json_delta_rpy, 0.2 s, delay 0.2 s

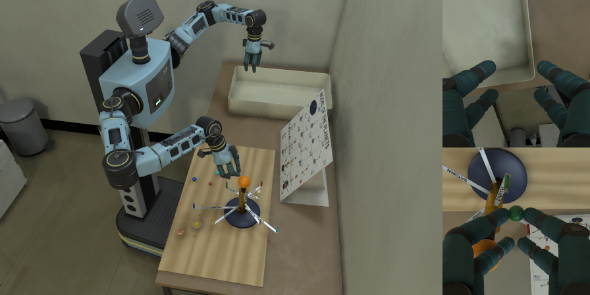R 487 -196 188, 38 7 -92, -16 99 0, 13, tips 19 -14 131, 19 15 132, -19 9 129, -19 -10 130. L 386 370 272, 0 0 -100, 0 -100 0, 43, tips 19 30 131, 19 -29 131, -19 -29 131, -19 29 131. Base. Camera 738 -1008 1175, -24 66 -71, 94 34 0

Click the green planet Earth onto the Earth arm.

{"right": {"grip": 0.00}, "left": {"position": {"x": 0.4, "y": 0.1, "z": -0.2}}}
